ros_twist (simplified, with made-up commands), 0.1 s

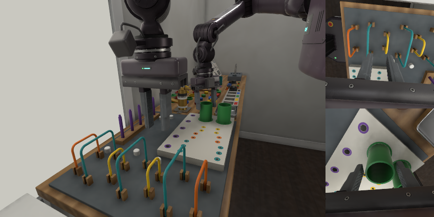R 397 -179 95, -10 9 -99, -70 -71 0, 64. L 400 235 193, 0 0 -100, 100 1 0, 26. Base. Camera 249 496 327, 44 -83 -33, -89 -45 -5

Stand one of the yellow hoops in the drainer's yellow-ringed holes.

right_twist: {linear: {x: 0.002, y: 0.002, z: 0.053}, angular: {x: 0.00, y: 0.00, z: 0.00}}
right_gripper: {position: 0.064}
left_twist: {linear: {x: 0.014, y: -0.008, z: -0.028}, angular: {x: 0.00, y: 0.00, z: 0.00}}
left_gripper: {position: 0.026}
cmd_vel: {linear: {x: 0.000, y: 0.000}, angular: {z: 0.00}}
